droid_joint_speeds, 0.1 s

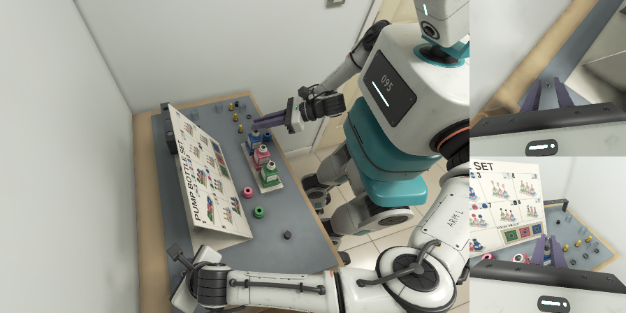R joints 26 11 -61 132 -33 -115 57, 450 -103 171, 84 -22 -50, -26 -97 0, 13. L joints 89 42 -112 52 119 -45 -30, 692 352 71, 43 -25 -87, -50 -87 0, 34. Torso joints 366. Base. Camera 541 467 754, -1 -59 -81, -100 3 -1

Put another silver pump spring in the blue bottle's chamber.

[-0.18, -0.02, 0.04, 0.00, -0.15, 0.13, -0.06, 0.93, -0.23, -0.07, 0.18, -0.28, 0.20, -0.02, -0.39, 0.73, 0.006, 0.000, 0.000, 0.00]
